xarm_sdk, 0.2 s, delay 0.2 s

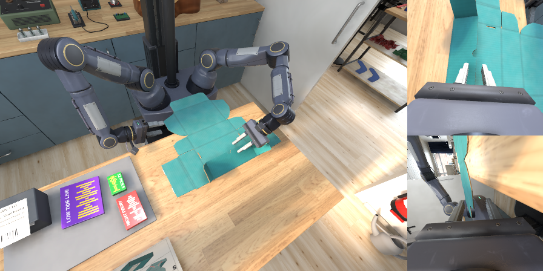R 283 -201 3, 0 97 -26, 1 -26 -97, 50. L 543 47 41, -12 -63 -77, -99 1 14, 30. Base. Camera 795 -349 714, -45 36 -82, 50 86 10
right.set_servo_cartesian([282.5, -201.3, 3.3, -105.0, -0.3, -0.1])
right.set_gripper_position(389)
left.set_servo_cartesian([542.9, 46.9, 40.9, 169.4, -38.8, -83.8])
left.set_gripper_position(235)
base.move(0.0, 0.0, 0.0)

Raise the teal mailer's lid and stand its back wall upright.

right.set_servo_cartesian([282.9, -201.3, 3.7, -105.0, -0.3, -0.1])
left.set_servo_cartesian([538.7, 49.4, 25.6, 167.4, -37.0, -82.8])
left.set_gripper_position(229)
base.move(0.0, -0.1, 0.0)
